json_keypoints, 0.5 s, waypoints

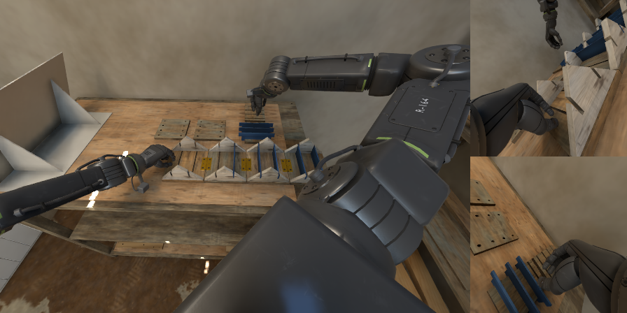R 446 -497 125, -1 1 -100, 87 -49 -1, 14, tips 13 26 104, 18 52 105, 3 52 105, -11 53 102, -23 55 91. L 534 -163 37, 10 -41 -91, -22 88 -42, 0, tips 13 -30 104, 13 -49 105, 5 -37 62, -8 -34 56, -18 -33 50. Base. Head -44 50. Camera 106 -56 527, 46 -44 -77, -70 -72 0
{"right": {"points": [447.2, -498.0, 245.1, 431.4, -488.4, 125.3, 461.3, -505.0, 124.9], "thumb": [12.7, 25.6, 104.3], "index": [17.7, 52.3, 104.8], "middle": [3.4, 52.5, 105.3], "ring": [-10.6, 53.3, 101.7], "little": [-23.5, 54.8, 91.3]}, "left": {"points": [522.0, -113.5, 145.8, 532.2, -154.1, 32.9, 536.6, -171.6, 41.4], "thumb": [12.8, -30.0, 104.4], "index": [13.3, -48.7, 105.1], "middle": [5.4, -36.6, 62.4], "ring": [-8.2, -33.6, 55.6], "little": [-18.1, -32.6, 50.1]}, "base": [0.0, 0.0, 0.000], "head": [-0.773, 0.880]}

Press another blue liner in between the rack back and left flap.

{"right": {"points": [453.2, -511.2, 196.5, 438.6, -501.4, 76.6, 466.2, -521.3, 76.5], "thumb": [12.8, 25.1, 104.1], "index": [17.7, 52.0, 105.0], "middle": [3.4, 52.2, 105.1], "ring": [-10.6, 52.9, 101.7], "little": [-23.4, 54.8, 91.3]}, "left": {"points": [522.6, -113.5, 141.4, 531.4, -148.0, 25.6, 538.6, -177.0, 39.5], "thumb": [10.1, -16.8, 106.4], "index": [13.0, -48.7, 105.4], "middle": [4.9, -36.5, 62.3], "ring": [-8.3, -33.7, 55.9], "little": [-17.9, -32.6, 50.1]}, "base": [0.0, -0.1, 0.000]}
